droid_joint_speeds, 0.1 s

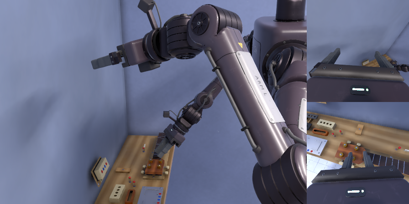R joints 10 79 -59 103 -1 -9 -112, 458 -342 922, 63 25 -73, 37 -93 1, 33. L joints 24 67 21 139 -67 -4 -69, 472 194 1429, 80 -53 -29, -54 -84 5, 110. Torso joints 897. Base. Camera 260 1003 1592, 15 -94 -31, -99 -15 -3

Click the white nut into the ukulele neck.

[0.06, 0.00, 0.12, -0.53, -0.03, 0.25, 0.32, 0.66, -0.01, 0.00, 0.01, 0.00, 0.00, 0.00, 0.00, 0.00, 0.000, 0.000, 0.000, 0.00]
